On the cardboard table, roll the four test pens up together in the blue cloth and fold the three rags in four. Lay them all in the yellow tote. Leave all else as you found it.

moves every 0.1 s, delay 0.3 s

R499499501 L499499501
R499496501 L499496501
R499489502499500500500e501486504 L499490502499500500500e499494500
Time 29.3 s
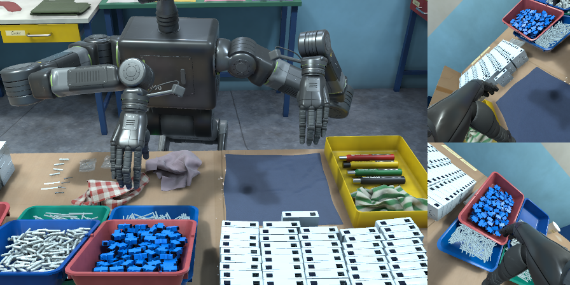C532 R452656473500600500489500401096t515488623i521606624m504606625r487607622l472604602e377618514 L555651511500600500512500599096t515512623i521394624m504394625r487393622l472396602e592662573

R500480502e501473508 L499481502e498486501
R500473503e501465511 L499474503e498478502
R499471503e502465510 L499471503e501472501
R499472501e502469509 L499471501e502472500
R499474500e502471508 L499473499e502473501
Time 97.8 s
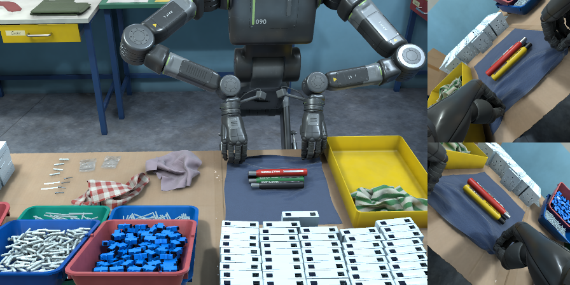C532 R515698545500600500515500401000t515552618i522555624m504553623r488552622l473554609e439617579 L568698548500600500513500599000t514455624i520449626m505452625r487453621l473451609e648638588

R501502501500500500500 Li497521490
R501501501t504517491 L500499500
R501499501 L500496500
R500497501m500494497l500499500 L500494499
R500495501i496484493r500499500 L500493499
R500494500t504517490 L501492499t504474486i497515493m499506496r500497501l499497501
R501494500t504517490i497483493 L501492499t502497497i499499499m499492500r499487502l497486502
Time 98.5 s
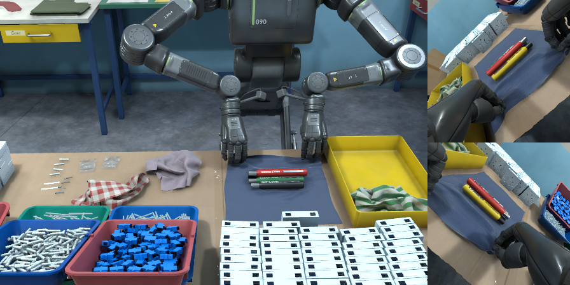C532 R515698545500600500515500401000t515553619i524554624m504553624r488552622l472554609e439617579 L568697548500600500513500599000t515453624i522449626m506451625r487453621l473451609e648638588

R501494501i500481492m501493497 L501494498t501521501i501483500m499480501r498473501l499474501
Rt501491506i502495500m500498502r500496500l500496500 L500496498t501529501i502480500m499474501r499474500
Rt501490506i500495500r500500499l500500499 Lt500527501i501482499m499481500r501483499l501488499
R500499500t500492503i497498499m500501500r500501500l500501500 L500499500i500489499m499489499r502493499l502493498
Rt502510495i497488495m501496497 Lm500496499l501495499
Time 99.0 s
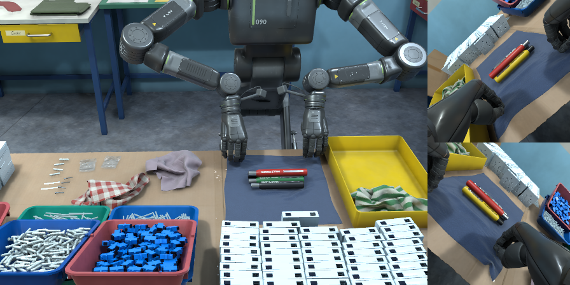C532 R515695545500600500515500401000t515553619i524554625m504553624r488551622l472553609e439616579 L568694547500600500512500599009t515462624i521439626m505438626r486434623l471432611e649637587

R500499501t502509496i498489496m501496498 Li500497500
Rt501500501i499493498m500498500 L500499501
R496492501t501495501i500497499m500501500r500503500l500503500
R491481499t500483503i500509501m500511501r500509500l499510501
R486472498t500470502i501520500m499524502r500520501l500520501
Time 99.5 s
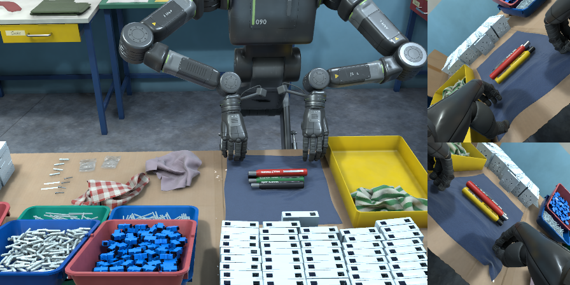C532 R515695545500600500515500401000t514550621i521555626m504552625r488551622l472553609e439616579 L568694546500600500512500599046t515483624i521423625m504423625r488423622l472421610e648636587

R485470498t500470501i500522500m500518500r500522500l500521500
R485470498t500481500m500514499r500515499l501512499
R485470497i499506499r500508499l501508499
R483471496
R482472495r500502500
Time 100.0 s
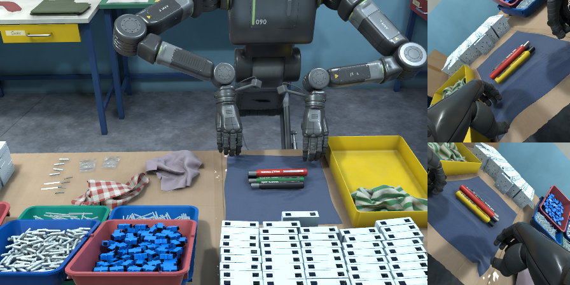C532 R509683544500600500515500401042t514518624i522576626m504573626r488574622l472575610e431608584 L568694546500600500512500599046t515483624i521423625m504423625r488423622l472421610e648637587

R482473495t501501500i500499500
R482472495
R482473494
R482473494
R482473495
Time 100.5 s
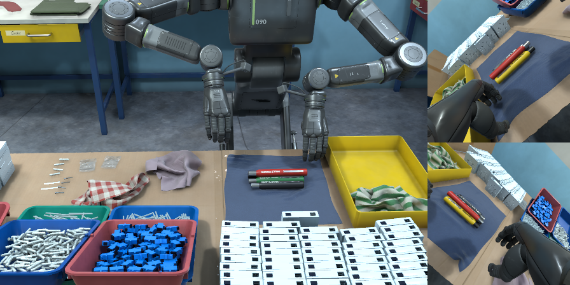C532 R501670542500600500515500401046t515516624i521577626m504577625r487577621l473579610e424599592 L568694546500600500512500599046t515483624i521423625m504423625r488423622l472421610e648637587

R482472495
R487479496e492489513
hold
R499497500
hold
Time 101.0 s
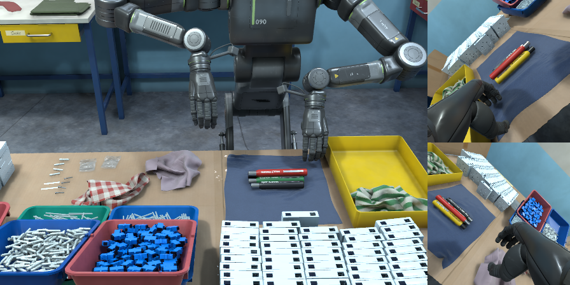C532 R491656538500600500515500401045t515517624i521577626m504577625r487577621l473579610e418593601 L568694546500600500512500599046t515483624i521423625m504423625r488423622l472421610e648637587

hold
hold
R502500501501500499500
R504501503502501497500
R508501505504503494500
R511501508506505490500
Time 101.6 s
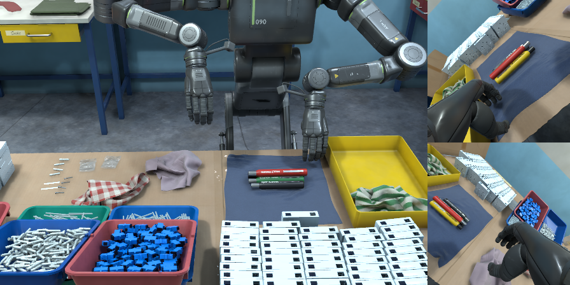C532 R490656538501600501515500401045t515517624i521577626m504577625r487577621l473579610e418592601 L568694546500600500512500599046t515483624i521423625m504423625r488423622l472421610e648637587

R514502509508507486500
R517502511510509483500
R521500513513510480500e500500501
R524497513515512477500e500499501
R526494513517515475500e499501502
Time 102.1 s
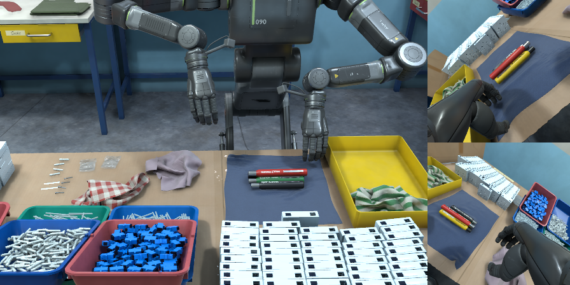C532 R497657542521597511506510401045t515517624i521577626m504577625r487577621l473579610e418594601 L568694546500600500512500599046t515483624i521423625m504423625r488423622l472421610e648637587

R526490512520518472500e498503504
R527485509522520470500e498504504
R526480505524523468500e497504505
R525475500526525466500e498503504
R521472494529527465500
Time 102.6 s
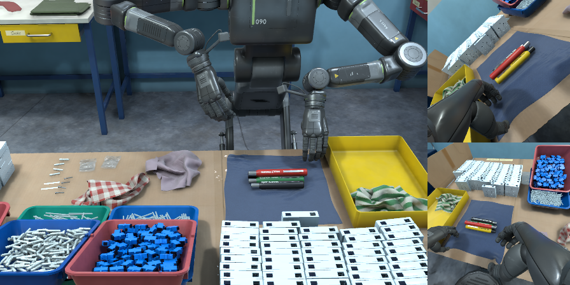C532 R513651549572565525490546412045t515517624i521577626m504577625r488577621l473579610e417594603 L568694546500600500512500599046t515483624i521423625m504423625r488423622l472421610e648636587

R516469487531529464500
R509467480533531463500
R501467473535533462500e498504505
R493469467537534460500e498501504
R487471463538535458500e499503503
